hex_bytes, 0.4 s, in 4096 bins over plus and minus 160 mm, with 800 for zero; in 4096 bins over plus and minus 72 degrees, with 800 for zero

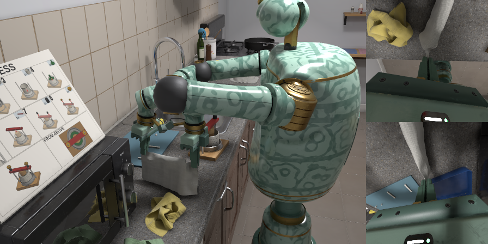R -164 598 1153, -14 99 9, -51 1 -86, 2. L 19 595 1042, -1 100 0, 49 1 87, 2. Base. Camera 726, -1 39 92, 100 4 0

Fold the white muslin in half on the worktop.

8007CD8227F3805803FFF7F983481E800800800FFF800800800
